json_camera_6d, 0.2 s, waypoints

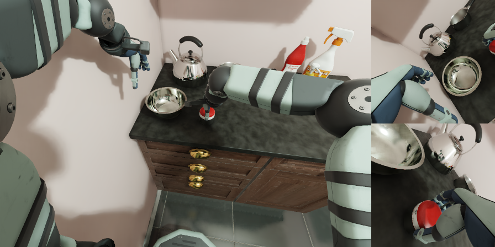R 86 -47 621, 1 66 75, 8 -75 66, 59, tips 13 4 104, 17 75 105, 3 75 105, -11 70 102. L -133 -143 453, 0 66 75, -15 74 -66, 81, tips 13 10 103, 18 -89 104, 3 -89 105, -11 -90 102. Camera 485, 0 -66 -75
{"right": {"position": [0.086, -0.047, 0.621], "rotation": [-0.997, -0.055, 0.056, 0.079, -0.750, 0.657], "gripper": 0.059, "thumb": [0.013, 0.004, 0.104], "index": [0.017, 0.075, 0.105], "middle": [0.003, 0.075, 0.105], "ring": [-0.011, 0.070, 0.102]}, "left": {"position": [-0.133, -0.143, 0.453], "rotation": [0.989, 0.113, -0.099, -0.150, 0.741, -0.655], "gripper": 0.081, "thumb": [0.013, 0.010, 0.103], "index": [0.018, -0.089, 0.104], "middle": [0.003, -0.089, 0.105], "ring": [-0.011, -0.090, 0.102]}}

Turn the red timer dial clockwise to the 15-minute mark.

{"right": {"position": [0.086, -0.050, 0.617], "rotation": [-0.997, -0.055, 0.056, 0.079, -0.751, 0.656], "gripper": 0.061, "thumb": [0.013, 0.002, 0.104], "index": [0.018, 0.078, 0.105], "middle": [0.003, 0.078, 0.105], "ring": [-0.011, 0.074, 0.102]}, "left": {"position": [-0.133, -0.142, 0.452], "rotation": [0.989, 0.113, -0.099, -0.150, 0.742, -0.653], "gripper": 0.081, "thumb": [0.013, 0.010, 0.103], "index": [0.018, -0.089, 0.104], "middle": [0.003, -0.089, 0.105], "ring": [-0.011, -0.090, 0.102]}}
